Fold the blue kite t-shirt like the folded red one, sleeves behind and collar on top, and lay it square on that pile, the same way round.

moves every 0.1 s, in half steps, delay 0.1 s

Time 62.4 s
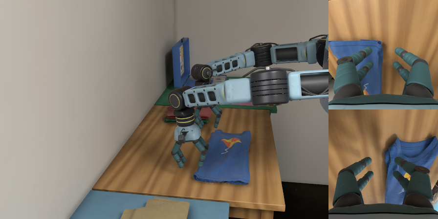C518 R544634616511599497596489475050t518467631i519533631m481533631r481467631e607570654 L522634530511599497404511526049t519533631i519468631m481468631r481533631e571558480

R511452489504514516500 L511452507506514516500i500497500m500497500
R518456480503530511500t500497500i500503500m500503500r500496500 L512456516503528511500t500503500i500496500m500496500r500503500
R522460473504540507500 L515460523502540507500
R525462467503546505500t500498500i500502500m500502500r500497500 L516462525503546505500t500502500i500497500r500502500
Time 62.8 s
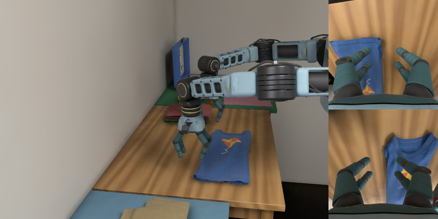C518 R546626614502600499594498465056t518464631i519536631m481536631r481465631e609567657 L523626532502600499406502535055t519536631i519464631m481464631r481536631e572554476

R529466460501546502500 L517466529501546502500
R533470455500546500500t500498500i500502500m500502500r500498500 L518470534501546502500t500502500i500498500m500498500r500502500
R536474452500546500500 L521474537502546501500
R536476452500546500500t500498500i500502500m500502500r500498500 L521476539500546500500t500502500i500498500m500498500r500502500
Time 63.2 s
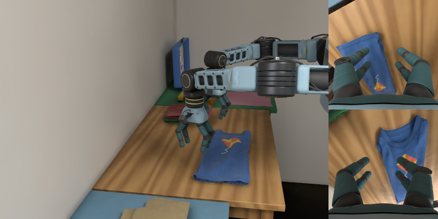C518 R550621608500600500582500442059t518462631i519537631m481537631r481462631e609566657 L525621537500600500418500558059t519538631i519462631m481463631r481537631e572552478

R536476450500546500500 L523476539500546500500
R535478454500542500500e489484489 L521478537500544500500i500499500
R526484466498530499500e493478494 L516484527500530500500
Re493468494 L508490515500516500500
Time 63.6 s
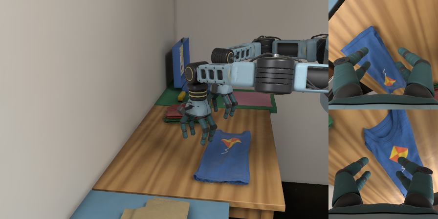C518 R556617600499600501565501424062t518461631i519539631m481539631r481461631e608564656 L528617543500600500436500576062t519539631i519461631m481461631r481539631e572551481

R509494490499510498500t500499500i500501500m500501500r500499500e495466495 L506494508500510500500t500501500i500499500m500499500r500501500e498502508
R515490481501518498500e493468494 L510490515502518501500e499492510
R526486466500530500500 L516486525502530501500e497492518
R536488450500540500500i500501500m500501500 L521486537500540500500m500499500r500501500
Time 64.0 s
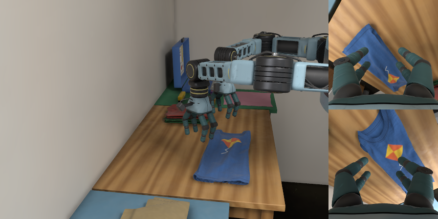C518 R558616597500600500557500418063t518460631i519539631m481539631r481461631e607559655 L529616545500600500443500582063t519540631i519460631m481461631r481539631e571550482

R543492441500544500500 L525492546500544500500
R546498436500546500500 L526498550500546500500
R549500434500548500500 L527500553500546500500
R549500434498548499500 L528500551500548500500
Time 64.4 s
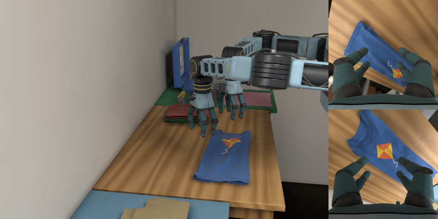C518 R565615588500600501536501407063t518460631i519540631m481540631r481460631e605558652 L533615553500600500465500594063t519540631i519460631m481460631r481540631e571550488

R549500434498548499500 L530500551502548501500
R549500434498546499500 L530500551502548501500
R544500435500546500500 L528500551502546501500
R531502440500542500500e477474456 L522502549500542500500
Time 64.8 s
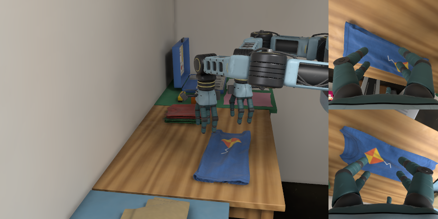C518 R572615577500600500509500400063t518460631i519540631m481540631r481460631e601558647 L537615561500600500491500600064t519540631i519460631m481460631r481540631e570551493

R517504445499536498500e486386438 L519504546500538500500
R502504453499534498500e507304405 L517504544500536500500
R490502466500536500500e524296388 L516504542502534501500
R483498477499536502500e532346397 L514500533502530501500
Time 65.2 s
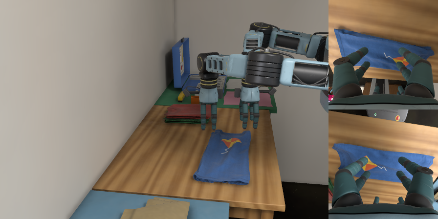C518 R576616568501600501490501401064t518460631i519540631m481540631r481460631e601535634 L539616569500600500513500599064t519540631i519460631m481460631r481540631e570552500

R483496485499528504500e528406420 L509500527502522501500
R488496491499518502500e517452451 L507500519500514500500
R495498497499508502500
R498498499
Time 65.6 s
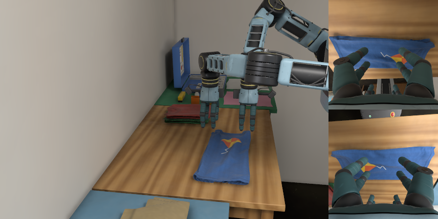C518 R573616565500600501475501403064t518460631i519540631m481540631r481460631e604523623 L541616573500600500525500597064t519540631i519460631m481460631r481540631e570552503

L502498501
hold
hold
R502502499 L502502499
R501506498 L502506499
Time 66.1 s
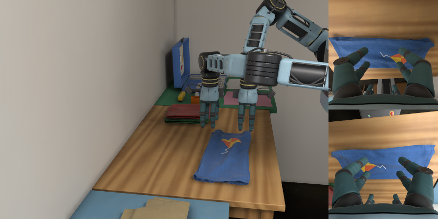C518 R573616565500600500474500403064t518460631i519540631m481540631r481460631e605522623 L541616574500600500526500597064t519540631i519460631m481460631r481540631e570552503

R501512498 L502512499
R500518500 L502518499
R498526499e493506488 L505524497
R498532499499500502500e492506483 L505530497
